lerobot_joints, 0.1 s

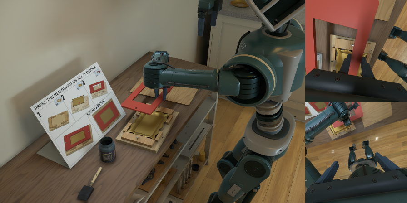R joints 134 13 -84 96 -45 99 -91, 288 18 500, 0 0 -100, 0 -100 0, 110. L joints 85 18 -103 85 87 -75 -17, 477 49 119, -1 0 -100, -99 -11 1, 30. Torso joints 480. Base. Camera -175 1160 999, 43 -69 -58, -85 -53 0
{"right_j1.pos": 133.7, "right_j2.pos": 12.5, "right_j3.pos": -84.1, "right_j4.pos": 96.1, "right_j5.pos": -45.4, "right_j6.pos": 98.6, "right_j7.pos": -90.6, "right_grip.pos": 100, "left_j1.pos": 85.3, "left_j2.pos": 18.1, "left_j3.pos": -103.3, "left_j4.pos": 84.5, "left_j5.pos": 87.3, "left_j6.pos": -75.4, "left_j7.pos": -16.5, "left_grip.pos": 27, "t1.pos": 480.2, "forward.pos": 0.0, "left.pos": 0.0, "turn_left.pos": 0.0}

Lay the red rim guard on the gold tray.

{"right_j1.pos": 133.7, "right_j2.pos": 12.5, "right_j3.pos": -84.1, "right_j4.pos": 96.1, "right_j5.pos": -45.4, "right_j6.pos": 98.6, "right_j7.pos": -90.5, "right_grip.pos": 100, "left_j1.pos": 85.5, "left_j2.pos": 18.2, "left_j3.pos": -103.3, "left_j4.pos": 84.9, "left_j5.pos": 87.1, "left_j6.pos": -75.3, "left_j7.pos": -16.2, "left_grip.pos": 0, "t1.pos": 480.3, "forward.pos": -2.4, "left.pos": 30.9, "turn_left.pos": 1.0}
